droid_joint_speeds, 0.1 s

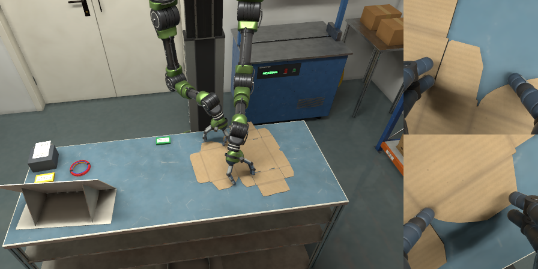R joints -29 2 105 12 -75 132, 487 -22 827, 19 -23 -95, -33 -93 16, 88, tips 0 -53 146, 12 52 147, -12 52 147. L joints -15 30 60 13 -50 106, 751 79 826, 46 32 -83, 35 -92 -17, 88, tips 0 54 146, 12 -52 146, -12 -52 146. Torso joints 624. Base. Camera 1703 -207 2055, -72 7 -69, 12 99 -3

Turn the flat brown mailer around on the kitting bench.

[0.01, -0.04, 0.19, 0.00, -0.14, 0.02, 0.29, 0.000, 0.000, 0.000, 0.000, 0.000, 0.000, 0.000, 0.000, 0.000, 0.00, 0.04, 0.06, -0.02, -0.10, 0.04, 0.29, 0.000, 0.000, 0.000, 0.000, 0.000, 0.000, 0.000, 0.000, 0.000, 0.000, 0.000, 0.000, 0.00]
